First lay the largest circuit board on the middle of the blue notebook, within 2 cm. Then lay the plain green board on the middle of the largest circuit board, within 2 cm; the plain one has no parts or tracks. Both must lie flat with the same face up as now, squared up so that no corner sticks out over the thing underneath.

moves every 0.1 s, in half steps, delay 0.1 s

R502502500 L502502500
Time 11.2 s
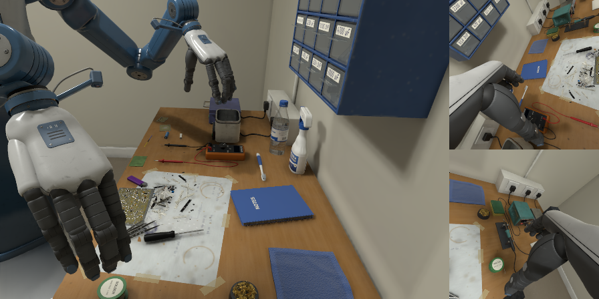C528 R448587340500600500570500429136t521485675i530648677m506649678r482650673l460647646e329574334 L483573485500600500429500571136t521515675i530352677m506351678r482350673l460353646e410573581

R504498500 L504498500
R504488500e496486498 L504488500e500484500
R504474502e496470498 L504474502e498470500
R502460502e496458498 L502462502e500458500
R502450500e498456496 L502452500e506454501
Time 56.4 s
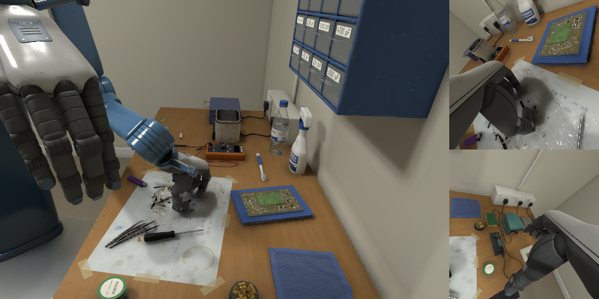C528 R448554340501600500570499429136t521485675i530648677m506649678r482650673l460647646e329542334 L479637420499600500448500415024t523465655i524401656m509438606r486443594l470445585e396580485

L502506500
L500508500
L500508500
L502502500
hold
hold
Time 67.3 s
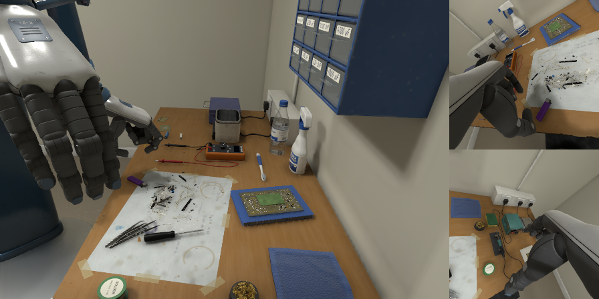C528 R448554340501600500570499429136t521485675i530648677m506649678r482650673l460647646e329542334 L434614449500600500409500458028t523468655i524399656m508438605r486443594l470444585e362576539

hold
hold
hold
hold
hold
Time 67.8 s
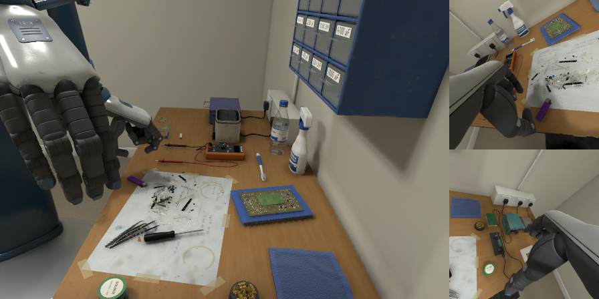C528 R448554340501600500570499429136t521485675i530648677m506649678r482650673l460647646e329542334 L434614449500600500409500458028t523468655i524399656m508438605r486443594l470444585e362576539

done
